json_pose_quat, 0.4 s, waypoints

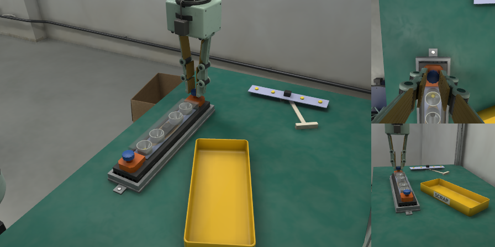R 526 -489 94, 0 1 -100, -15 -99 -1, 25. Camera -242 -914 578, 70 42 -57, 49 -87 -4
{"arm": {"position": [0.526, -0.489, 0.094], "rotation": [0.003, -0.997, 0.074, 0.001], "gripper": 0.025}}

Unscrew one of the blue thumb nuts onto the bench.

{"arm": {"position": [0.527, -0.489, 0.094], "rotation": [0.002, -0.968, -0.252, 0.001], "gripper": 0.020}}
